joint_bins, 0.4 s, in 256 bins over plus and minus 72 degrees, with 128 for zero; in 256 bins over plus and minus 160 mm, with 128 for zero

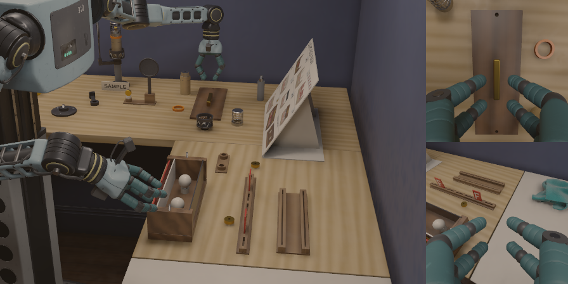R joints -24 34 26 122 74 -62 51, 451 -318 208, 67 47 -57, 57 -82 0, 24, tips 19 -20 131, 19 20 131, -19 20 131, -19 -20 131. L joints -10 65 25 52 71 -91 -35, 283 676 111, 4 -19 -98, -98 -17 0, 25, tips 18 21 131, 19 -21 131, -19 -21 131, -19 21 131. Torso joints 789. Base. Camera 880 -1380 895, -24 86 -44, 96 28 1

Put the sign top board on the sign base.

128 128 128 128 128 128 128 55 128 128 128 128 128 128 128 128 128 128 128 128 138 125 118 117 125 134 122 58 128 128 128 128 128 128 128 128 128 128 128 128 128 128 128 128
